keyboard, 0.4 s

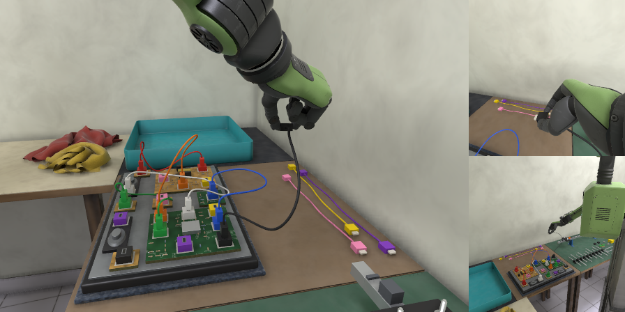R 80 107 473, -8 81 58, 99 -2 17, 7, tips 18 32 124, 15 62 125, 7 45 63, -10 43 56. Base. Camera 359, 0 32 95, 100 1 0

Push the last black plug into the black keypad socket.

> a44 f25 s7 k10 e3 x7 thumb 1 4 -1 index 1 -4 -1
